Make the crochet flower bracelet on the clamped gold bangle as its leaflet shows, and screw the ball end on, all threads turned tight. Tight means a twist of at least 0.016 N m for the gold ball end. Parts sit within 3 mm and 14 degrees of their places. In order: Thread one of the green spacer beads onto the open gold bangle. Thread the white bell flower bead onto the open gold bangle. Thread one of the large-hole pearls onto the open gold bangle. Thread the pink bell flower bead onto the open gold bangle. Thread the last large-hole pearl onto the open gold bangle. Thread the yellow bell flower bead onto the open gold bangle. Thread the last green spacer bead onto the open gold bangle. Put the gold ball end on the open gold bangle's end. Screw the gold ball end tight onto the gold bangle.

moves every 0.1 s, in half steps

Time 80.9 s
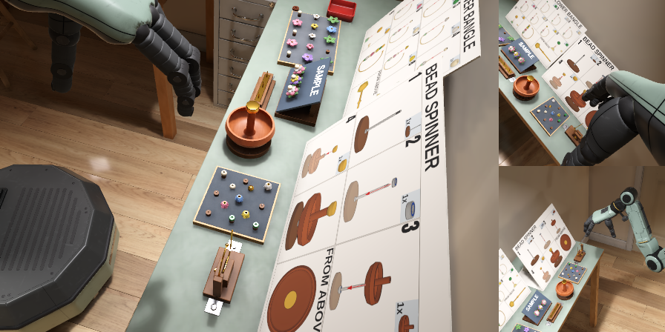C553 R474576336500600500600500505115t519487648i527625649m505626650r484626645e401585363

hold
Rm500498500
Ri497500500m500477498r500488501
Ri495500500m501448482r500451492
Ri493500499m502435455r502429465
Rm502451449r503438437
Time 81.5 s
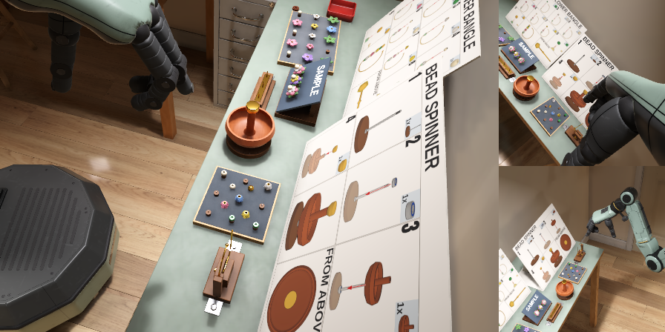C553 R474576336500600500600500505087t519487648i521623649m506564620r484564626e401585363

Rm502478463r503470443
hold
Rm501498492r500500491
Ri499500500m500500494r500500498
R506508498499502498500t500503501i500497500
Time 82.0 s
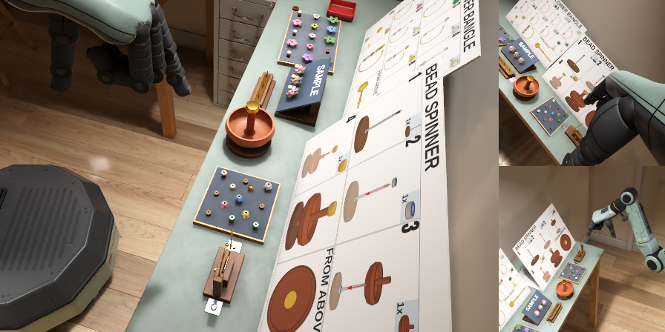C553 R475576336500600500600500504080t520487647i520620650m508552591r486548580e401585363

R513522496496504493500t500507501i500494500
R522536496494506487500t500510501i500491500
R530548496493510483500t500511501i500491500
R536556494495514483500t500511500i500490500
R537558491496518485500t500511500i500489498
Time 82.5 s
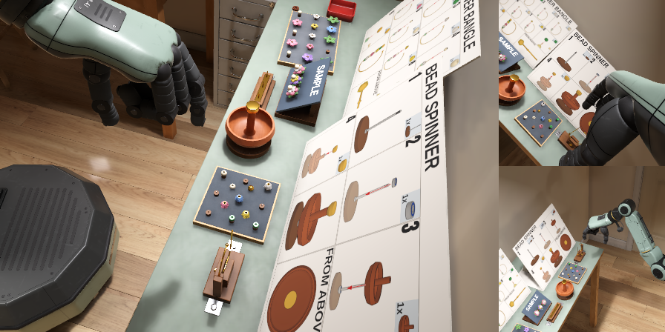C553 R483588335512599495599488495058t520502649i520606650m508553590r486548580e393591370

R537558491496518487500t500510500i500489492
R540558493499520488500t500508497i501489486
R540556493500522492500t500509491i502491483
R540556493500522494500t501510485i502491488
R541556492503522495500t502510482i502491494
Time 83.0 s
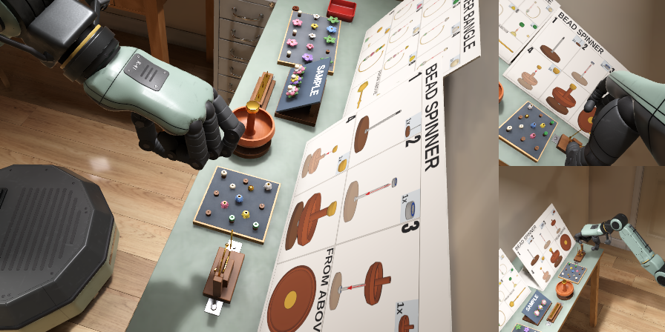C553 R494604333518598493595481476033t521518638i522588631m508553590r486548580e388594377

R542556494504522499500t502509488i502490499
R544554494504522501500t501509494i501490500
R544554494505522503500t500510498i501490500
R544554494506520507500i500495500
R543554492507520509500t500505500i500495500
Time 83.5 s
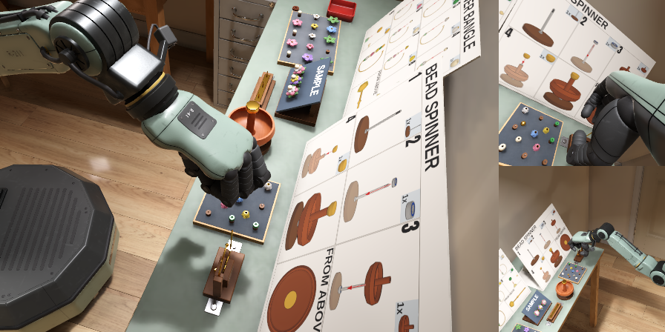C553 R506619331512599496589487457013t522532628i524575631m508553590r486548580e394592378

R541552492507518510500t500506500i500497500
R538548493505516511500t500508500
R533540493506512513500t501500499i501496498m500500499r500500499
R527536492506510513500t501505497i502491496m500500496r500500497
R521532492503508512500t500499500i500501500m500500501r501500500
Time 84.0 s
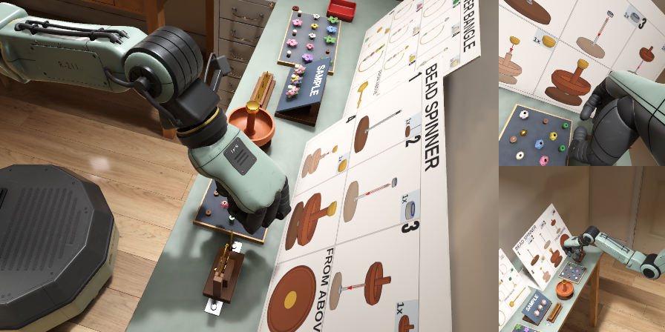C553 R514632329499600501584501445003t523538627i525568628m508553587r486548578e407585375

R514530492502506506500t499502501i499503501m500500501r500500501
R509524489501504502500t500499501i499503501
R504520491500504500500t500502501i500502501
R500514492t500502500
R500510494
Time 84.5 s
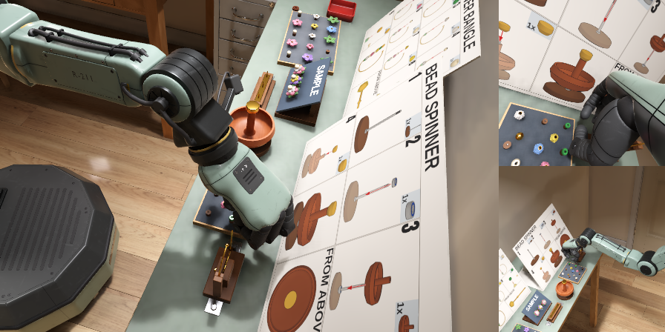C553 R516638327497600502582504443004t522540629i524573631m508553589r486548580e411583373

R501506496
hold
hold
R501502502
R504510507
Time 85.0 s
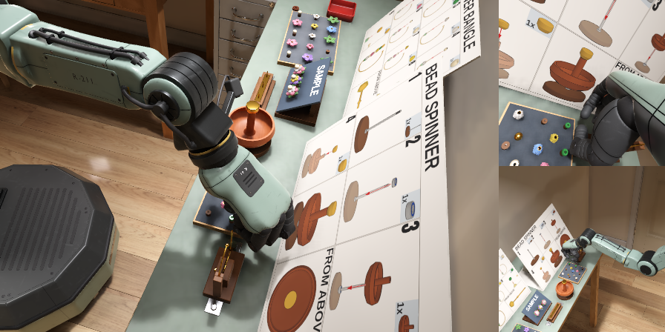C553 R516639327497600502582503443004t522540629i524573631m508553589r486548580e411583373

R508520514
R510524514
R507524509
R502520501
R498516501
